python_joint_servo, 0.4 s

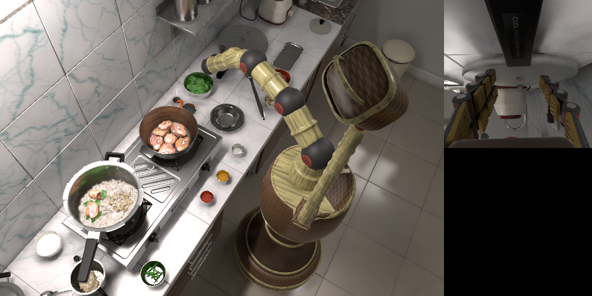R joints 26 61 13 64 -86 50 -50, 690 -555 62, 0 -86 -52, 100 0 0, 64. Torso joints 257. Base. Camera 63 855 1618, 21 -48 -85, -88 -47 4
arm.servo_j([0.450, 1.068, 0.235, 1.122, -1.502, 0.880, -0.866])
arm.gripper.move(0.064)
torso.move(0.257)
base.move(0.000, 0.000, 0.000)

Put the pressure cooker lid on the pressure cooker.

arm.servo_j([0.462, 1.139, 0.238, 1.064, -1.530, 0.868, -0.842])
